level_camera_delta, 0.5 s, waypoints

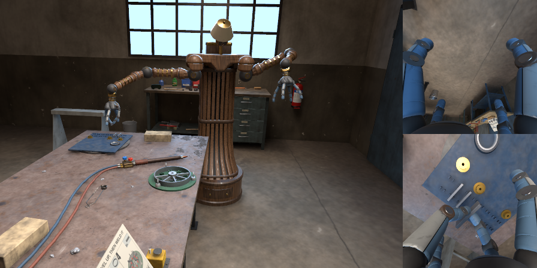R -746 663 2318, -1 99 -14, -99 0 11, 1, tips 0 -9 178, 116 0 177, 1 11 178, -115 0 176. L 701 406 2228, 7 95 -32, 56 23 80, 195, tips 0 110 179, 110 0 179, 0 -110 179, -110 0 179. Base. Camera 1571, 1 31 95, 100 -3 0

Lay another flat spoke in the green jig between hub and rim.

R503497499500500500499t500525482i501500499m500464471r500500500 L504503498500500501500 B561615482
